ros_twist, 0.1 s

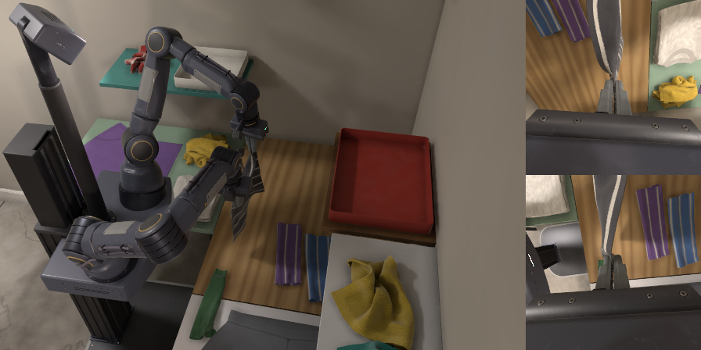R 412 58 1051, 2 24 -97, 100 -5 1, 2. L 428 255 1101, 4 12 -99, -96 28 -1, 3. Base. Camera 681 -927 2154, -13 70 -70, 99 16 -2

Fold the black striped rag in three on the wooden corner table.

right_twist: {linear: {x: -0.025, y: -0.017, z: 0.046}, angular: {x: -0.50, y: 0.05, z: 0.00}}
right_gripper: {position: 0.004}
left_twist: {linear: {x: -0.031, y: 0.023, z: -0.051}, angular: {x: -0.23, y: 0.06, z: 0.38}}
left_gripper: {position: 0.004}
cmd_vel: {linear: {x: 0.000, y: 0.000}, angular: {z: 0.00}}
